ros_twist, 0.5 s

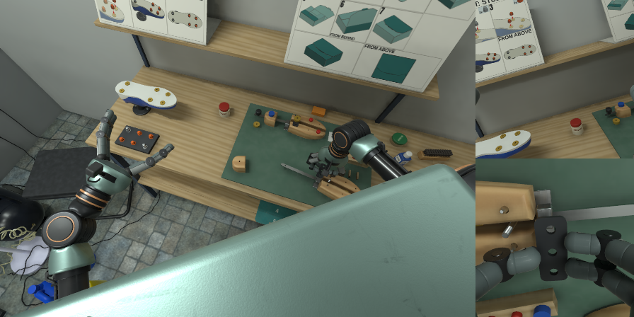R 338 -419 81, 2 0 -100, 74 67 2, 18, tips 0 -20 129, 12 15 131, -12 15 131. L 466 98 386, 71 -70 11, -65 -70 -31, 126, tips 0 75 145, 12 -74 147, -12 -74 147. Base. Camera 112 -22 822, 44 -15 -88, -33 -95 0

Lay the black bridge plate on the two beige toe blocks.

right_twist: {linear: {x: -0.060, y: -0.035, z: -0.008}, angular: {x: 0.00, y: 0.01, z: 0.07}}
right_gripper: {position: 0.003}
right_thumb: {thumb_x: 0.000, thumb_y: 0.000, thumb_z: 0.000}
right_index: {index_x: 0.000, index_y: 0.000, index_z: 0.000}
right_middle: {middle_x: 0.000, middle_y: 0.000, middle_z: 0.000}
left_twist: {linear: {x: 0.000, y: -0.001, z: 0.000}, angular: {x: 0.00, y: 0.00, z: 0.00}}
left_gripper: {position: 0.126}
left_thumb: {thumb_x: 0.000, thumb_y: 0.000, thumb_z: 0.000}
left_index: {index_x: 0.000, index_y: 0.000, index_z: 0.000}
left_middle: {middle_x: 0.000, middle_y: 0.000, middle_z: 0.000}
cmd_vel: {linear: {x: 0.000, y: 0.000}, angular: {z: 0.000}}
